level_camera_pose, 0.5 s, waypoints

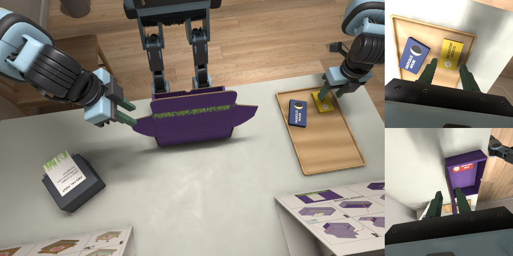R -160 553 296, 42 91 7, -15 -1 99, 30. L 432 715 449, -2 100 0, 99 2 14, 51. Base. Camera 784, -1 91 42, 100 2 0
R460638324542591507485499599030 L608679362498600500599502514051 B500500500

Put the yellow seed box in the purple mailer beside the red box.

L608691363499600499599501515064
